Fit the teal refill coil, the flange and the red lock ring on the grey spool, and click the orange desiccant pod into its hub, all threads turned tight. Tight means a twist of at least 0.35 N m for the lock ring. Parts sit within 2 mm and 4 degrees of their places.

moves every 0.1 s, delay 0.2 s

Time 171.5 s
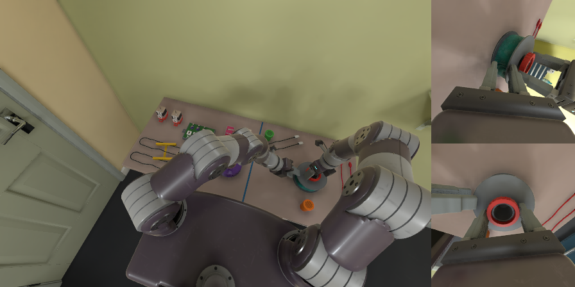C560 R613709329500600500597500524067e592591300 L595714332579561490560420492027e520621316

R499499499500534500500
hold
R498499499500502500500
hold
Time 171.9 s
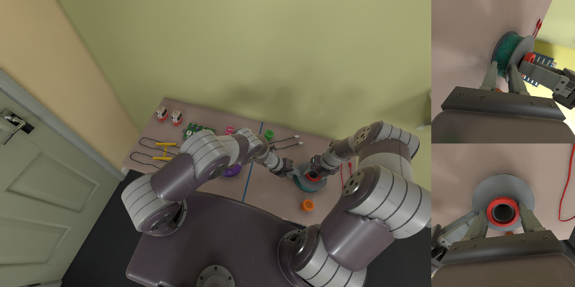C560 R613709329500600500594500466067e592591300 L595714332579561490560420492027e520621316

hold
R498499499500500500510
hold
hold
R500499500
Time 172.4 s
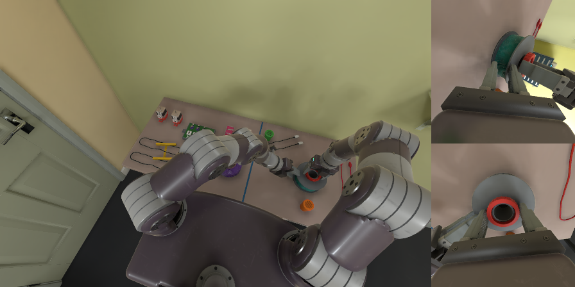C560 R612709329500600500594500465077e592591300 L595714332579561490560420492027e520621316

R500499500500496500500
R500499500500477500500 L498504499
R499499500500456500500 L498505499
R499500500500446500500
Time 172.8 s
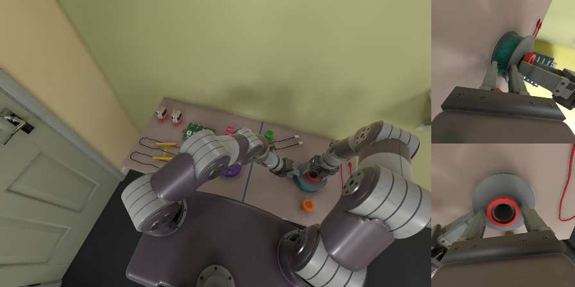C560 R613709329500600500596500470077e592591300 L595714332579561490560420492027e520621316

R499500500500443500500
R500499500500443501500
R500499500500443501500
R499499499500444500500
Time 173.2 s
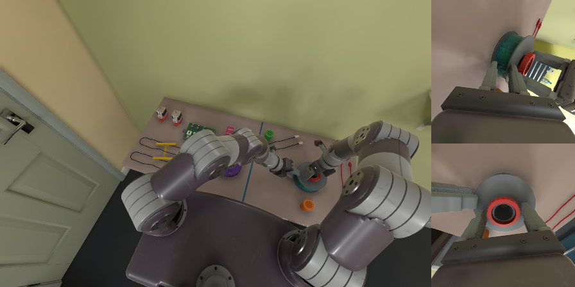C559 R613709329500600500593500536077e592592301 L595714332579560490560420492028e520621317

R499499499500443500500
R499499500500443500500
R500500500500443500500
R499500500500444500500
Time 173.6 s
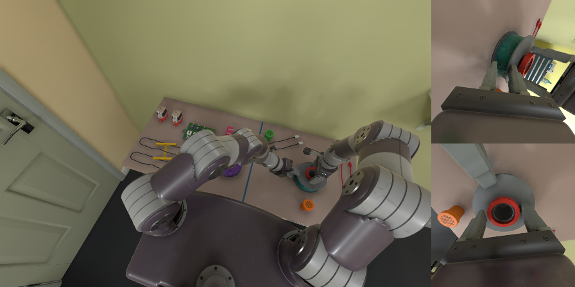C559 R613709329500600500527500596077e592591301 L595714332579560490560420492028e520621317

R499499499500443501500
R499499499500444501500
R500499500500444500500
R500499500500443500500
